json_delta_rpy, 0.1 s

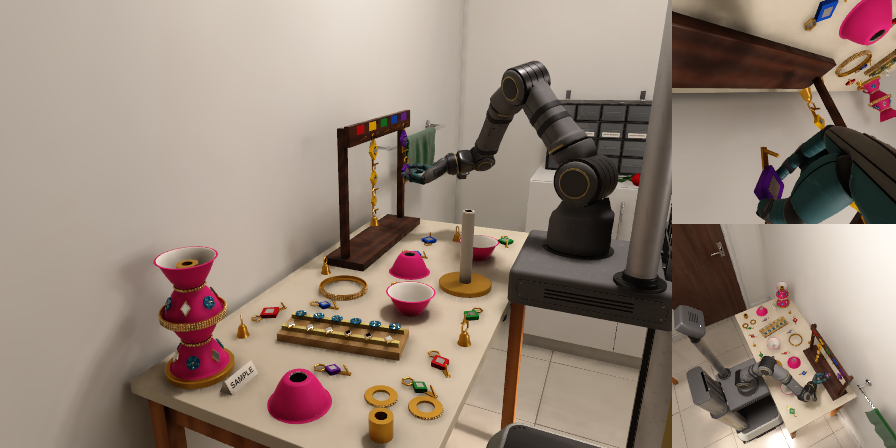R 547 -207 208, 98 -16 9, 18 87 -45, 14, tips 12 20 105, 13 56 106, 6 37 55. Base. Camera 18 1214 537, 46 -83 -31, -88 -47 -3

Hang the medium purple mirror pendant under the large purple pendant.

{"arm": {"position": {"x": 1.9, "y": -14.1, "z": 5.9}, "rotation": {"roll": -3.0, "pitch": -1.0, "yaw": 4.1}, "grip": 0.01, "thumb": {"thumb_x": -0.1, "thumb_y": 1.5, "thumb_z": -0.1}, "index": {"index_x": 0.0, "index_y": -1.4, "index_z": -0.6}}}
